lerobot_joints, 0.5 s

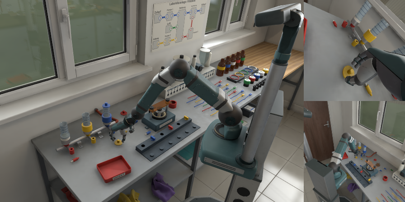R joints -10 47 105 -9 0, 635 119 34, 0 0 -100, 98 18 0, 42, tips 15 18 124, 21 76 126, 4 73 126. Torso joints 653. Base. Camera 23 1099 1025, 33 -78 -53, -91 -42 5
{"j1.pos": -10.2, "j2.pos": 47.4, "j3.pos": 104.9, "j4.pos": -9.4, "j5.pos": 0.1, "grip.pos": 43, "thumb_x.pos": 15.1, "thumb_y.pos": 17.8, "thumb_z.pos": 124.5, "index_x.pos": 21.3, "index_y.pos": 75.7, "index_z.pos": 125.9, "middle_x.pos": 4.0, "middle_y.pos": 73.3, "middle_z.pos": 125.8, "t1.pos": 652.8, "forward.pos": 0.0, "left.pos": 0.0, "turn_left.pos": 0.0}

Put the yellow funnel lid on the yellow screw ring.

{"j1.pos": -10.3, "j2.pos": 48.0, "j3.pos": 104.8, "j4.pos": -9.9, "j5.pos": 0.2, "grip.pos": 37, "thumb_x.pos": 15.1, "thumb_y.pos": 21.7, "thumb_z.pos": 124.2, "index_x.pos": 21.0, "index_y.pos": 72.3, "index_z.pos": 124.9, "middle_x.pos": 4.0, "middle_y.pos": 72.7, "middle_z.pos": 124.8, "t1.pos": 652.8, "forward.pos": 0.0, "left.pos": 0.0, "turn_left.pos": 0.0}
